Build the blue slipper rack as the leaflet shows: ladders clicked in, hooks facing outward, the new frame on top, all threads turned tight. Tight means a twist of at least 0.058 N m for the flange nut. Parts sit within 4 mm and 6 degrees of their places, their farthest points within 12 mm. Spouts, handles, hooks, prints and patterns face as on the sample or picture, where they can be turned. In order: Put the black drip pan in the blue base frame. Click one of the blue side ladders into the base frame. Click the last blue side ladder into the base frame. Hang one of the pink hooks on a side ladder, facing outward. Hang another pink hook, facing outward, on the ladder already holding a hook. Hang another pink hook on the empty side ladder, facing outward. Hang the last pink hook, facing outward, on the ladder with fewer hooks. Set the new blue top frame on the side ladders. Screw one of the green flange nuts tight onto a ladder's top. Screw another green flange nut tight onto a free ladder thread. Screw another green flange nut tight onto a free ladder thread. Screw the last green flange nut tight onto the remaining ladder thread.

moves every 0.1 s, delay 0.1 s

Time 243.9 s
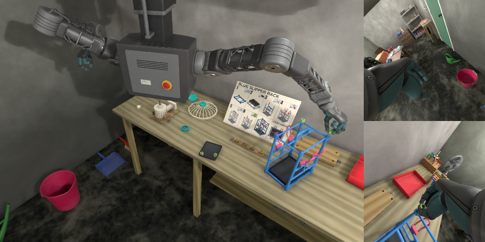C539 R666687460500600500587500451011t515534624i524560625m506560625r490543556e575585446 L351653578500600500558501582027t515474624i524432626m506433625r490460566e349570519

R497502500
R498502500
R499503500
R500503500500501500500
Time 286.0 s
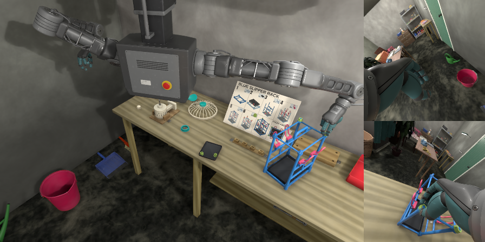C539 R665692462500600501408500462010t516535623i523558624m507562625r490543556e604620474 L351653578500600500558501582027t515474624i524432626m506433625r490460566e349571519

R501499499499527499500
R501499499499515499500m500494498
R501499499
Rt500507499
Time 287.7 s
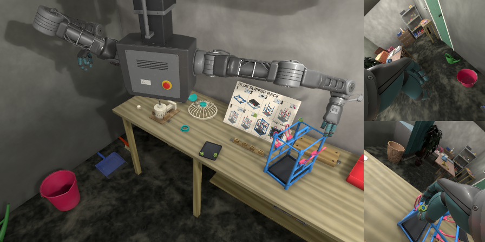C539 R666692462500600500460500408030t515524624i524568626m506569625r490540564e595610456 L351654579500600500558500582027t515474624i524432626m506433625r490460566e349570519

R498501501500446501500e471480472
R499501501500446500500r500500501
R499501501500446500500e467482475
R498501500500446500500
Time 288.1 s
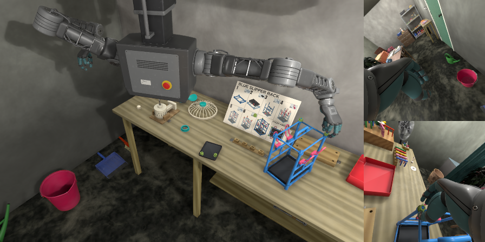C539 R666692462500600500540500409028t515525624i524569626m506569625r490540566e582601445 L351653578500600500558501582027t515474624i524432626m506433625r490460566e349571519

R498501500501446501500e466487479
R499501500501446501500
R500500500501453500500e478491489
R500500499501463500500
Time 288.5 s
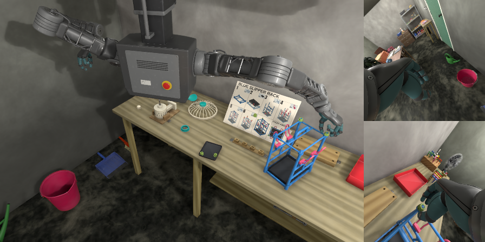C539 R665692462500600500594500466028t515525624i524569626m506569625r490540566e571596438 L351653578500600500558501582027t515474624i524432626m506433625r490460566e349571519

R500500498501478500500
R501500499500491499500
hold
hold
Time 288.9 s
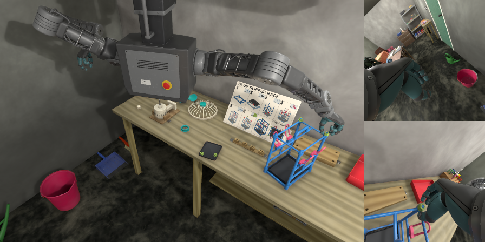C539 R665692462500600500600499494028t515525624i524569626m506569625r490540566e570594438 L351653578500600500558501582027t515474624i524432626m506433625r490460566e349570519

Ri500498500m500498500
Rt500510501i500494500m500490500
R500501501500502500500i500494500m500495500
Rt500505500i500494500m500494500
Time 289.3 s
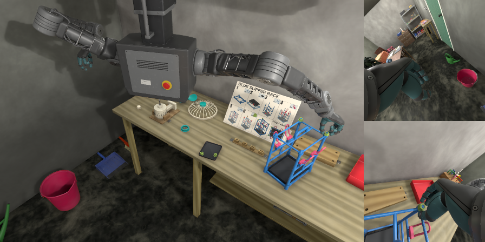C539 R665692462500600500600500492016t515532625i524564626m506562626r490540566e570594438 L351653578500600500558501582027t515474624i524432626m506433625r490460566e349570519

R500500501500502500500t500501499i500498499m500498499
R501500501500503500500t500505498i499497499m500496499r500500499
R500500501500506500500m500496498r500500497
R500500500500513500500t500504499i500499500m500497499
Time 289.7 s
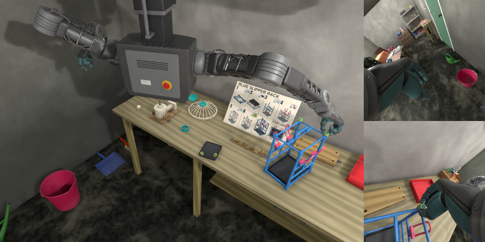C539 R665692462501600500599499487012t515534624i523561625m507561626r490540565e570595437 L351653578500600500558501582027t515474624i524432626m506433625r490460566e349570519

R500500500500521500500t501505499i500499500m500496499r500500497
R500500500500535500500t501506498i500498499r500500497
R501500500500548500500t501507498i499497499m499495498e522513510
R501500500500553500500t500508498r500500497
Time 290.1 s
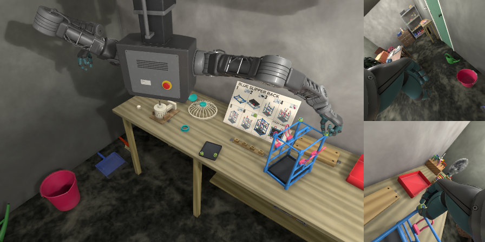C539 R665692462500600500581500441012t515534624i523560625m507561626r490540561e575599440 L351654578500600500558501582027t515474624i524432626m506433625r490460566e349571519

R501499500500554500500t501509497i499497499m499494497e533516520
R501499500500555500500t501510497i500496499r500501497
R501500500500555500500e533519526
R501500499499555500500t500510497r500501498
